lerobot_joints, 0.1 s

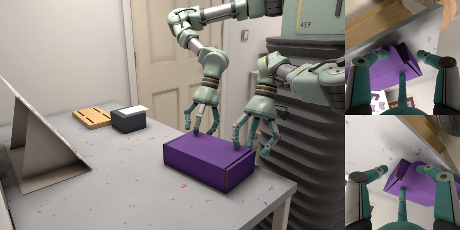R joints 80 44 -124 129 50 -73 20, 410 -184 75, 38 12 -92, -29 96 0, 71, tips 0 -44 147, 37 22 147, -38 22 147. L joints 60 9 -103 121 88 -135 89, 354 7 76, 39 11 -92, -29 96 0, 71, tips 0 44 146, 37 -21 146, -39 -22 146. Torso joints 487. Base. Camera 866 495 416, -44 -83 -33, -88 48 -3
{"right_j1.pos": 79.9, "right_j2.pos": 44.5, "right_j3.pos": -123.8, "right_j4.pos": 128.9, "right_j5.pos": 49.8, "right_j6.pos": -73.2, "right_j7.pos": 19.9, "right_grip.pos": 50, "right_thumb_x.pos": 0.0, "right_thumb_y.pos": -43.9, "right_thumb_z.pos": 146.5, "right_index_x.pos": 37.2, "right_index_y.pos": 21.7, "right_index_z.pos": 146.6, "right_middle_x.pos": -38.3, "right_middle_y.pos": 21.9, "right_middle_z.pos": 146.6, "left_j1.pos": 59.9, "left_j2.pos": 9.1, "left_j3.pos": -102.6, "left_j4.pos": 120.8, "left_j5.pos": 87.9, "left_j6.pos": -135.5, "left_j7.pos": 89.3, "left_grip.pos": 50, "left_thumb_x.pos": 0.0, "left_thumb_y.pos": 43.8, "left_thumb_z.pos": 146.4, "left_index_x.pos": 36.9, "left_index_y.pos": -20.9, "left_index_z.pos": 146.2, "left_middle_x.pos": -38.5, "left_middle_y.pos": -22.1, "left_middle_z.pos": 146.5, "t1.pos": 487.1, "forward.pos": 0.0, "left.pos": 0.0, "turn_left.pos": 0.0}

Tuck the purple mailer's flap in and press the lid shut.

{"right_j1.pos": 79.8, "right_j2.pos": 44.4, "right_j3.pos": -123.8, "right_j4.pos": 128.6, "right_j5.pos": 49.7, "right_j6.pos": -73.2, "right_j7.pos": 19.8, "right_grip.pos": 51, "right_thumb_x.pos": 0.0, "right_thumb_y.pos": -43.4, "right_thumb_z.pos": 146.5, "right_index_x.pos": 38.6, "right_index_y.pos": 21.8, "right_index_z.pos": 147.2, "right_middle_x.pos": -38.1, "right_middle_y.pos": 21.8, "right_middle_z.pos": 146.6, "left_j1.pos": 59.8, "left_j2.pos": 9.0, "left_j3.pos": -102.8, "left_j4.pos": 120.3, "left_j5.pos": 88.0, "left_j6.pos": -135.6, "left_j7.pos": 89.3, "left_grip.pos": 52, "left_thumb_x.pos": 0.0, "left_thumb_y.pos": 43.6, "left_thumb_z.pos": 146.4, "left_index_x.pos": 40.7, "left_index_y.pos": -23.8, "left_index_z.pos": 147.1, "left_middle_x.pos": -39.1, "left_middle_y.pos": -22.7, "left_middle_z.pos": 147.1, "t1.pos": 487.0, "forward.pos": 0.0, "left.pos": -0.2, "turn_left.pos": 0.0}
